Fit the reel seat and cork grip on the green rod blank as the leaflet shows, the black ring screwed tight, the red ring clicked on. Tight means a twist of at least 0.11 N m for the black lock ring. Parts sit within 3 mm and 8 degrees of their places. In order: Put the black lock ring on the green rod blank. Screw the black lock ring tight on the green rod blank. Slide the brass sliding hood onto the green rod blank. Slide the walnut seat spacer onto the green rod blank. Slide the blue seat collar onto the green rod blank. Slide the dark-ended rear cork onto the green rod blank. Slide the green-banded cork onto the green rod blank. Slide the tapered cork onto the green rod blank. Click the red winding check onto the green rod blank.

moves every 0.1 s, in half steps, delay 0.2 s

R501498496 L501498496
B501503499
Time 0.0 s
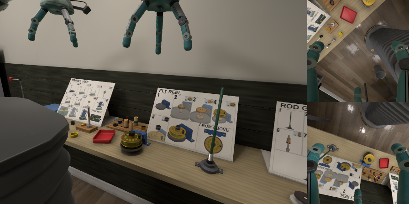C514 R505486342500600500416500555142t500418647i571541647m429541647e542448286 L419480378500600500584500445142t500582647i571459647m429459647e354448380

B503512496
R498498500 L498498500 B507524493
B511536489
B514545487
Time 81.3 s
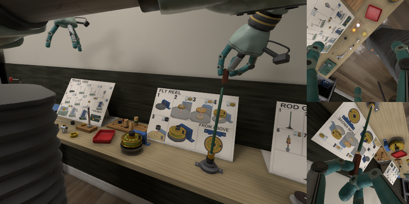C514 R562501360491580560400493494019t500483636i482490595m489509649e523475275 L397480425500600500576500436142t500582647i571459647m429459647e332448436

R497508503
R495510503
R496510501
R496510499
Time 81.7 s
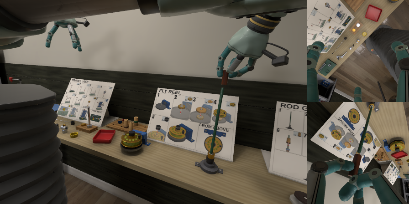C514 R562503361491580560400493494019t500483636i482490595m489509649e523476275 L397480425500600500576500436142t500582647i571459647m429459647e332448436

R496510499
R496510499
R498510500
R498508500
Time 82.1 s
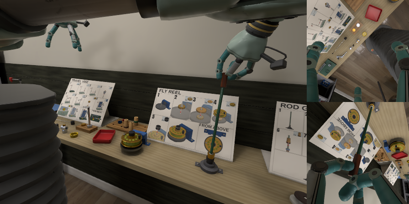C514 R562505361491580560400493494019t500483636i482490595m489509649e523477274 L397480425500600500576500436142t500582647i571459647m429459647e332448436

hold
R496500499
hold
hold
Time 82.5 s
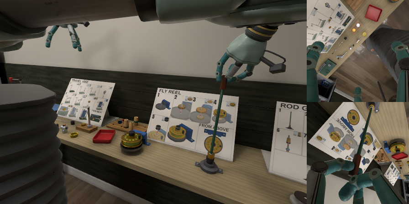C514 R562507361491580560400493494019t500483636i482490595m489509649e523478274 L397480425500600500576500436142t500582647i571459647m429459647e332448436

R496508499
R496522501
R496540501
R496556499
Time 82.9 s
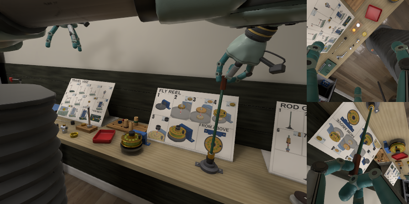C514 R562507361491580560400493494019t500483636i482490595m489509649e523478274 L397480425500600500576500436142t500582647i571459647m429459647e332448436

R496568499
R496578499e500528494
R498586500e501536496
R496592499e500536498
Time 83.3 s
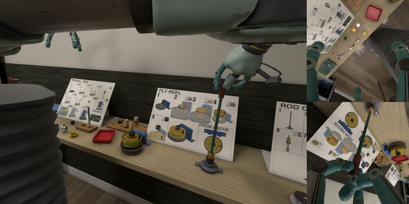C514 R562516361491580560400493494019t500483636i482490595m489509649e523482273 L397480426500600500576500436142t500582647i571459647m429459647e332448436

R496596499
R496602499
R496606499
R498606500
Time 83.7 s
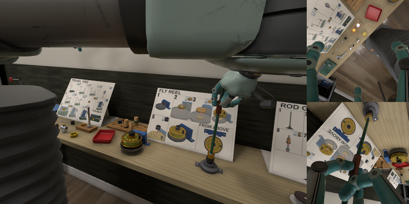C514 R562531361491580560400493494019t500483636i482490595m489509649e523488271 L397480425500600500576500436142t500582647i571459647m429459647e333448435

R498606500
R496606499
R496600499
R496592499
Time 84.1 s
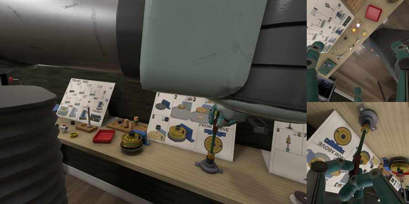C514 R562549361491580560400493494019t500483636i482490595m489509649e523496271 L397480425500600500576500436142t500582647i571459647m429459647e333448435

R496570499
R496548499
R496530499
R496520499
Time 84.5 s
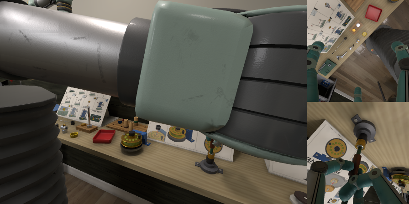C514 R562565361491580560400493494019t500483636i482490595m489508649e523503273 L397480425500600500576500436142t500582647i571459647m429459647e333448435

hold
hold
hold
hold
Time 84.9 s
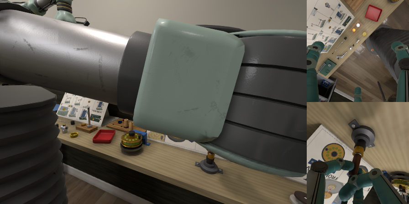C514 R562569361491580560400493494019t500483636i482490595m489508649e523505274 L397480425500600500576500436142t500582647i571459647m429459647e332448435

Rt500492502m496502500
R498498500t500494501m496501500
R498498500t500495500m495500500
Rt500494500m496501499
Rt500493501m496502499
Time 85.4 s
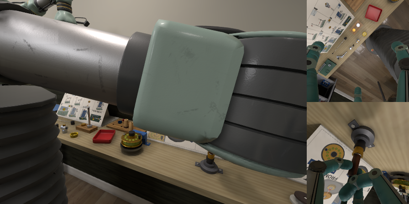C514 R562570361491580560400493494023t500478637i482490595m487509648e523505274 L397480425500600500576500436142t500582647i571459647m429459647e332448435

Rt500492502
Rm496502499
Rm496502499
hold
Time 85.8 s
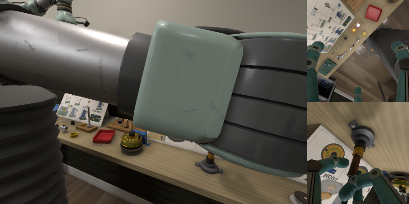C514 R562570361491580560400493494030t500472637i482490595m483510648e523505274 L397480426500600500576500436142t500582647i571459647m429459647e332448435

Rm496502499
Rm496503500
Rm495503500
Rm495503500
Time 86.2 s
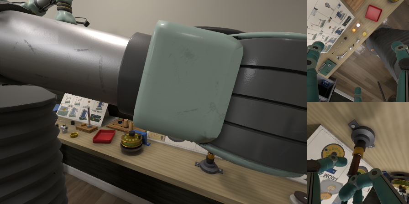C514 R562570361491580560400493494035t500468638i482490595m479512646e523505274 L397480425500600500576500436142t500582647i571459647m429459647e333448435

Rm496502500
R492494492
R482488475
R463482458
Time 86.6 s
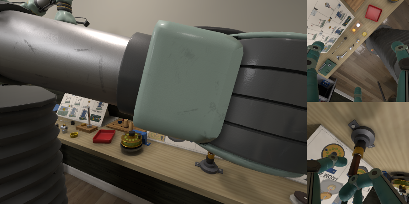C514 R562570361491580560400493494040t500468638i482490595m473515646e523505274 L397480425500600500576500436142t500582647i571459647m429459647e333448435

R441476446
R418476465500498502500t500501499
R401482510498498501500
R389490554496496501500
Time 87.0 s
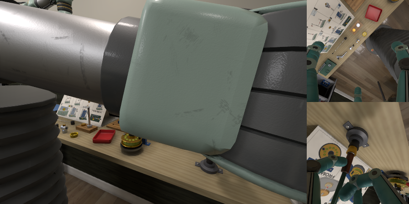C514 R558568356491580560400493494040t500468638i482490595m472516646e521503266 L397480426500600500576500436142t500582647i571459647m429459647e333448435

R384496582494496500500
R384498592494496500500
R384498592493496502500e514498574
R384498590496496501500
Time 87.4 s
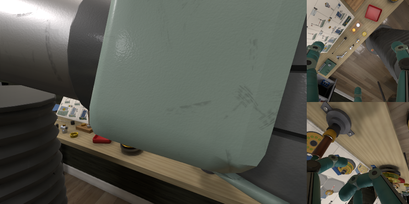C514 R541566361490581558401493493040t500469637i482490595m472516646e521502263 L397480425500600500576500436142t500582647i571459647m429459647e333448435

R384496590496496501500
R386498593494496500500
R387498595494496500500
R389498598494496500500
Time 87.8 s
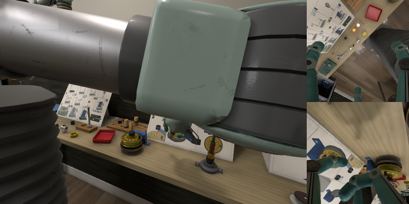C514 R523566376488583555401492491040t500469637i482490595m472516646e523502275 L397480426500600500577500436142t500582647i571459647m429459647e333448435

R391498598496496501500
R392498599496496501500e482508629
R396496602496496501500e474502634
R397496604494496500500
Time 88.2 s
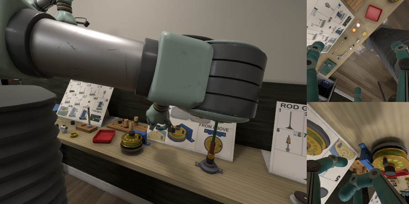C514 R504567392486585551401491489040t500469637i482490595m472516646e523504293 L397480426500600500576500436142t500582647i571459647m429459647e333448435

R397498604494496500500
R399500604494496500500
R401498607496496501500
R405498608496496499500
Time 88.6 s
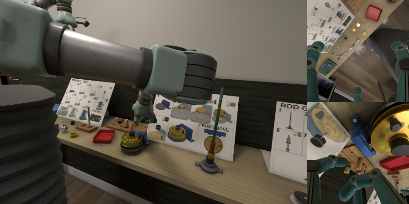C514 R488567409485586548401490487040t500469637i482490595m472516646e518504315 L397480426500600500577500436142t500582647i571459647m429459647e332448435

R404498610496496499500
R406498610494496500500
R406498610
R409502605496496501500
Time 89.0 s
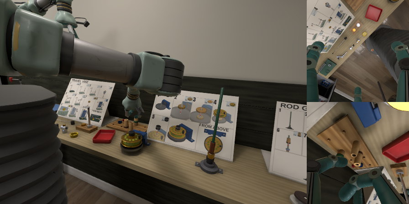C514 R472567428483588545402489485040t500469637i482490595m472516646e508505336 L396480426500600500576500436142t500582647i571459647m429459647e332448435

R413514598496496499500
R431528577
R454540550
R478538523500500500500
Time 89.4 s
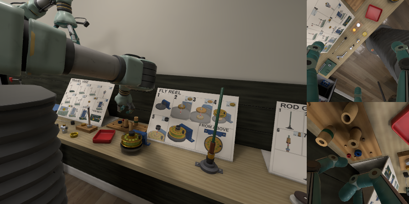C514 R457568446482589541402488483040t500469637i482490595m472516646e490506355 L396480426500600500576500436142t500582647i571459647m429459647e332448435

R492524506
hold
hold
hold
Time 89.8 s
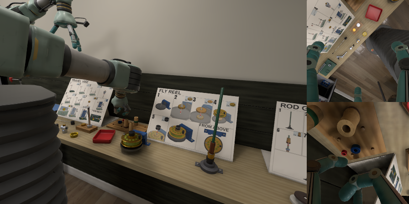C514 R451575453482590540402488482040t500469637i482490595m472516646e480509361 L396480426500600500576500436142t500582647i571459647m429459647e333448435

hold
hold
hold
R501496494
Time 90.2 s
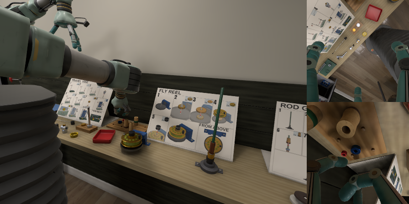C514 R451575453482590540402488482040t500469637i482490595m472516646e480510362 L396480426500600500576500436142t500582647i571459647m429459647e333448435

hold
hold
hold
R501514496498500493500
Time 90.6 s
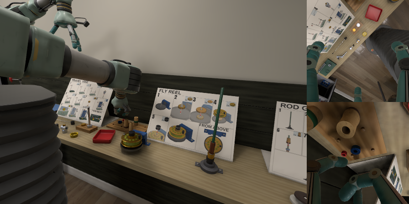C514 R451575453482590540402488482040t500469637i482490595m472516646e480510361 L396480426500600500576500436142t500582647i571459647m429459647e333448435

R499534496495500488500
R497552495495500488500
R499560496
R501554496
R501544496
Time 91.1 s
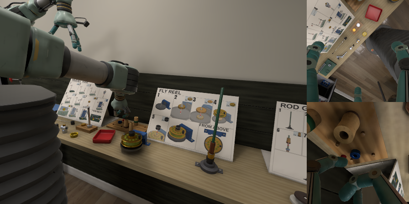C514 R451580452486591538402492482040t500469637i482490595m472516646e477511363 L396480426500600500576500436142t500582647i571459647m429459647e333448435

R501526496
hold
hold
hold
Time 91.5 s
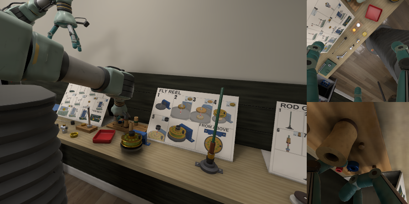C514 R451588452487592538402493483040t500469637i482490595m472516646e474516363 L396480426500600500576500436142t500582647i571459647m429459647e333448435

Rt500502499m504498501
Rt500510498
hold
Rt500509499m504498501
Rt500503500m504498501
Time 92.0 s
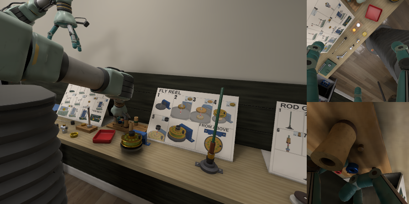C514 R451589452487592538402493483036t500472636i482490595m474515647e474516363 L396480426500600500576500436142t500582647i571459647m429459647e333448435

hold
Rt500499501m504497500
Rm505497500
Rm505497499
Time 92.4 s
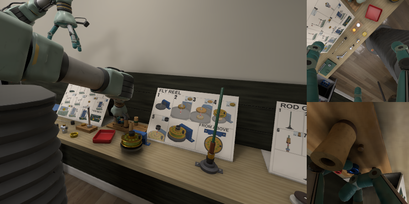C514 R451589452487592538402493483028t500480636i482490595m478513648e474516363 L396480426500600500576500436142t500582647i571459647m429459647e333448435

Rm505497499
Rt500500499m506496498
hold
Rt500500499
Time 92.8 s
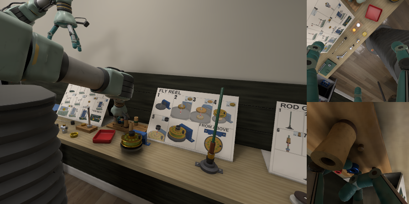C514 R451589452487592538402493483026t500478637i482490595m482511648e474516363 L396480426500600500576500436142t500582647i571459647m429459647e333448435

Rt500501499
R501486496t500502498
R501466496
R501436496
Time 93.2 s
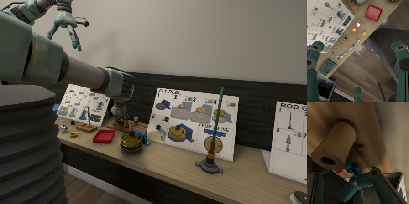C514 R451589452487592538402493483026t500477636i482490595m484510648e474516363 L396480426500600500576500436142t500582647i571459647m429459647e333448435

R501408494
R515394483
R536394464500502500500
R564406442
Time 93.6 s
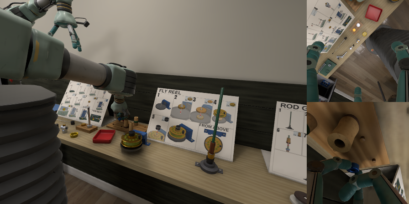C514 R451581452487592538402493483025t500477635i482490595m485511648e477511363 L396480426500600500576500436142t500582647i571459647m429459647e333448435

R585420427500504500500
R598430415e597448428
R601434412498504500500
R601434410498504501500
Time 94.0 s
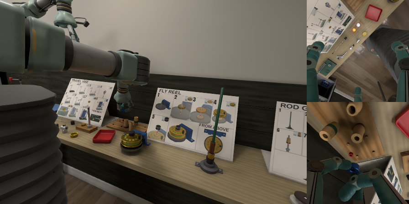C514 R460565445488592538401494484025t500477635i482490595m485511648e490501356 L396480426500600500576500436142t500582647i571459647m429459647e333448435

R601436412498506501500
R601436412
R601436412500504500500
R603434411500504500500
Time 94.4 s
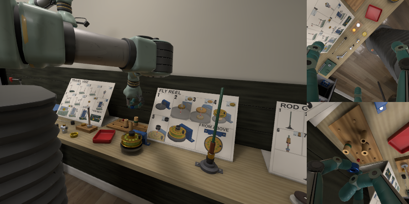C514 R475556433489592538401494486025t500477635i482490595m485511648e505493342 L396480426500600500576500436142t500582647i571459647m429459647e332448435

R603436411500504500500
R603436411500504500500
R601438412500504500500
R601436412500506500500
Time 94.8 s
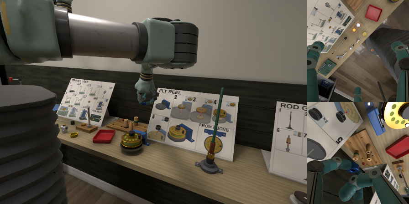C514 R494544417490592539401494489025t500477635i482490595m485511648e515487325 L396480426500600500576500436142t500582647i571459647m429459647e332448435

R601436412
R601436412500504500500
R603436413498504500500
R603436413498506500500
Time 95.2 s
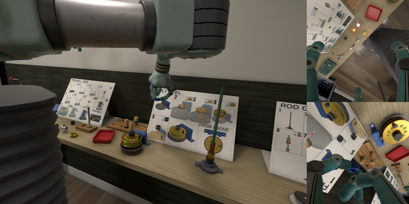C514 R508536405491592539401494492025t500477635i482490595m485511648e521482309 L397480426500600500576500436142t500582647i571459647m429459647e332448435

R603436413
R601436412500506500500
R600436414
R600436414500504500500
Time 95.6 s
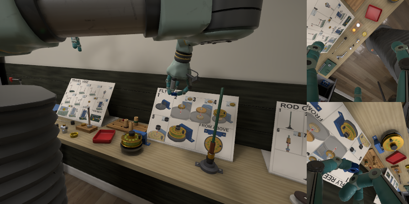C514 R528524389492592539400494495025t500477635i482490595m485511648e523477296 L397480426500600500576500436142t500582647i571459647m429459647e332448435

R600436414500504500500
R598438414500506500500
R598436415
R585450425498504500500
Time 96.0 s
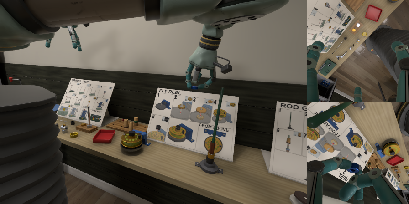C514 R545514375493592539400494497025t500477635i482490595m485511648e523473287 L397480426500600500576500436142t500582647i571459647m429459647e332448435

R564474442
R538494464498502500500
hold
hold
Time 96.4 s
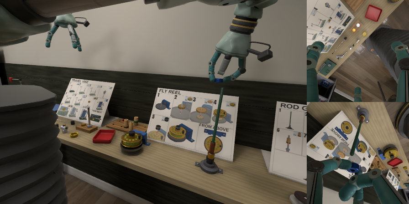C514 R559506362493592539400493499025t500477635i482490595m485511648e522469284 L397480425500600500576500436142t500582647i571459647m429459647e332448435

R499498498
hold
hold
hold
hold
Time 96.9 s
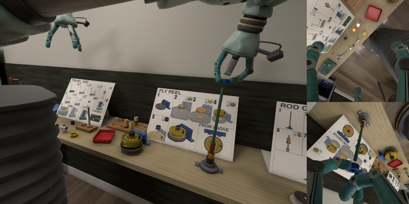C514 R562507360494592539400493500025t500477635i482490595m485511648e522469284 L397480426500600500576500436142t500582647i571459647m429459647e332448435

R494498500
R493498502
hold
hold
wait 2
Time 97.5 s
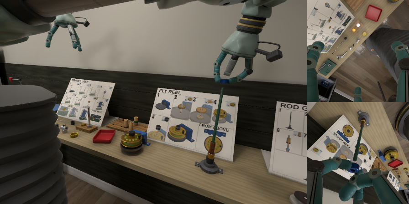C514 R562507360494592539400493500025t500477635i482490595m485511648e522469284 L397480426500600500576500436142t500582647i571459647m429459647e332448435

R498498500
R498502500
R498506501
R496510501
R496510501
R496510499
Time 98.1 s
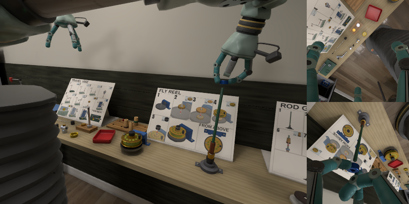C514 R562508361494592539400493500025t500477635i482490595m485511648e522470284 L397480426500600500576500436142t500582647i571459647m429459647e332448435

R496510499
R496512499
R496512499
R498510500
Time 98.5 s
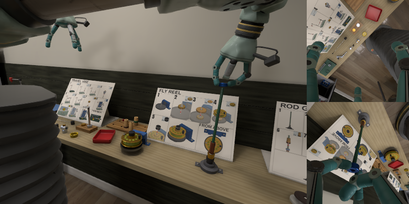C514 R562510361494592539400493500025t500477635i482490595m485511648e522471283 L397480426500600500576500436142t500582647i571459647m429459647e332448435

R499506498
hold
hold
R496498499
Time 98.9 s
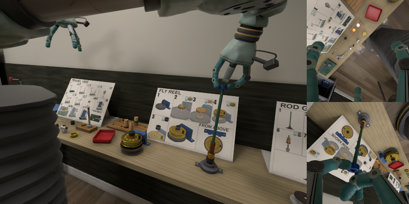C514 R562512361494592539400493500025t500477635i482490595m485511648e523472283 L397480426500600500576500436142t500582647i571459647m429459647e332448435

hold
hold
R496510499
R496526499
R495546497
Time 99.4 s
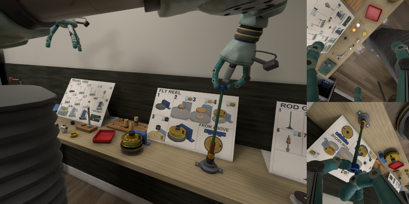C514 R562512361494592539400493500025t500477635i482490595m485511648e523472283 L397480426500600500576500436142t500582647i571459647m429459647e332448435

R496562499t500502501e503526495
R496578499t500505501
R496590499t500507500
R496600499502500499500t500508498
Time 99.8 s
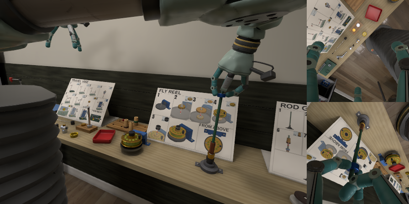C514 R562521361494592539400493500025t500477636i482490595m485511648e523475282 L397480425500600500576500436142t500582647i571459647m429459647e332448435

R494608499
R494612500t500505497
R494614500500500500500
R494612500
